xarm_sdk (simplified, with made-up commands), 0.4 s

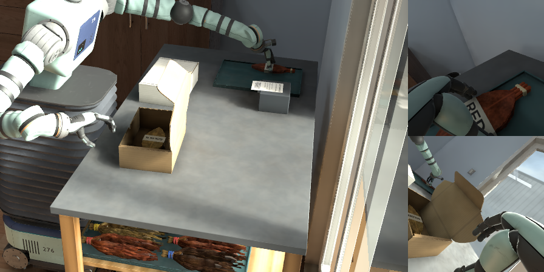R 371 -504 177, 44 37 -82, 62 54 57, 55, tips 12 5 105, 18 73 105, 3 73 105. L 759 443 33, 42 -1 -91, -2 -100 0, 81, tips 13 8 104, 17 -86 105, 4 -86 106. Base. Camera 869 -1749 982, -15 84 -51, 98 20 4
right.set_servo_cartesian([370.5, -503.8, 177.1, 145.2, 0.3, 130.5])
right.set_gripper_position(578)
right.move_thumb(12.4, 5.4, 104.6)
right.move_index(17.7, 73.3, 105.3)
right.move_middle(3.4, 72.5, 105.5)
left.set_servo_cartesian([759.0, 442.9, 32.8, -179.9, -24.9, -1.1])
left.set_gripper_position(850)
left.move_thumb(12.9, 7.7, 104.1)
left.move_index(17.3, -85.7, 105.4)
left.move_middle(3.6, -86.5, 105.6)
base.move(0.0, 0.0, 0.0)

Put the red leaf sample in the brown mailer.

right.set_servo_cartesian([370.5, -503.7, 177.1, 145.2, 0.3, 130.5])
right.move_thumb(12.4, 5.4, 104.7)
right.move_index(17.8, 73.1, 105.3)
right.move_middle(3.5, 72.7, 105.5)
left.set_servo_cartesian([758.2, 424.9, 29.7, -179.8, -24.9, -1.1])
left.move_thumb(13.0, 7.6, 104.2)
left.move_index(17.2, -85.4, 105.4)
left.move_middle(3.8, -85.6, 105.2)
